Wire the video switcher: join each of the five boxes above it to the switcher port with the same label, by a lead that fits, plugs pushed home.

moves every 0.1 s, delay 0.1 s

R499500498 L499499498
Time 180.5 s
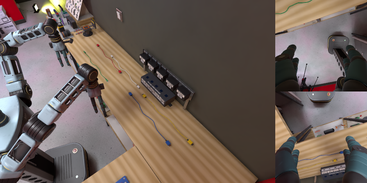C552 R443683379500600500469500595112t519434631i519566631m481566631r481434631e397654323 L377673458500600500531500405111t519566631i519434631m481434631r481566631e306641442

R499497498e500500501 L499497498
R499492498e500494501 L499492499e501492500
R498484498e500486501 L499484499e501484500
R498476498e500481503 L499476499e502478500
R498469498e500481507 L499469498e503474499
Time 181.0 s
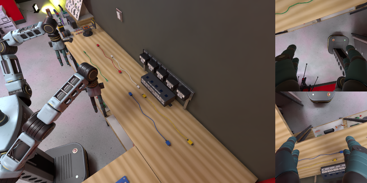C552 R443680379500600500469500595112t519434631i519566631m481566631r481434631e397650324 L377669458500600500531500405111t519566631i519434631m481434631r481566631e306637442

R499468498e500481508 L499468498e503473499
R499471499e500479505 L500470498e502473500
R499473499e500476503 L500472499e502473500
R499473498e500475502 L499472499e501473500
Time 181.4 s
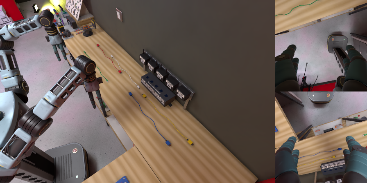C552 R443669380500600500469500595112t519434631i519566631m481566631r481434631e397642325 L377659458500600500531500405111t519566631i519434631m481434631r481566631e307628441

R499473498e500475501 L499472498e501473500
R499473498e501475501 L499472498e501473500
R499474498e501473500 L499472498e501473500
R499476498e501471497 L499475498e500473501
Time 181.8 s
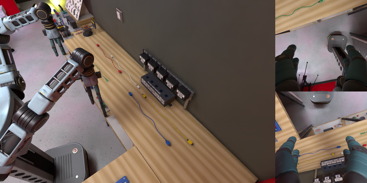C552 R443660380500600500469500595112t519434631i519566631m481566631r481434631e397633325 L377649458500600500531500405111t519566631i519434631m481434631r481566631e307618441

R499481498e501470494 L499480498e499476502
R498488498 L499488499
hold
hold
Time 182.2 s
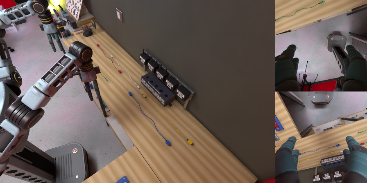C552 R443654380500600499469500595112t519434631i519566631m481566631r481434631e397625324 L377643458500600500531500405111t519566631i519434631m481434631r481566631e306612442

hold
hold
hold
hold
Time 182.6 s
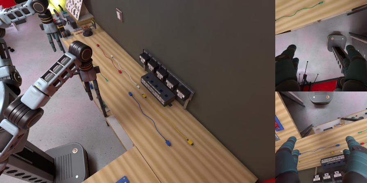C552 R443654380500600500469500595112t519434631i519566631m481566631r481434631e397625324 L377643458500600500531500405111t519566631i519434631m481434631r481566631e306612442

B501500504
L499499498 B502499512
B504498521
B505498531
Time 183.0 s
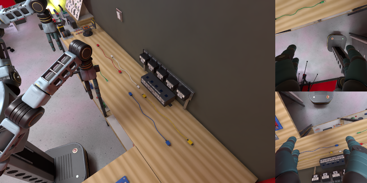C552 R443654384500600500466500594112t519434631i519566631m481566631r481434631e399625326 L374643460500600500535500406111t519566631i519434631m481434631r481566631e304612441

B507497540
B509496549
B511496556
B511496563
